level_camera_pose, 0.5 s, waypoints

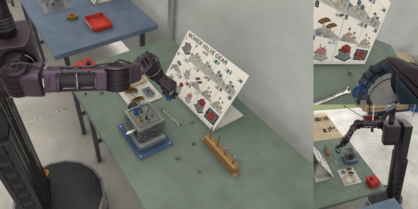R 61 928 999, 1 100 0, 97 -1 -26, 16, tips 12 26 104, 20 53 105, 5 55 105, -8 36 47, -18 35 43. Base. Camera 1080, 1 70 71, 100 -1 0
R515732500501600500597499474016t500500500i500500500m500500500r500500500l500500500 B500500500

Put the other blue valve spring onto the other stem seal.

R495705477501600502593500463001t501509498i499495499m500498500
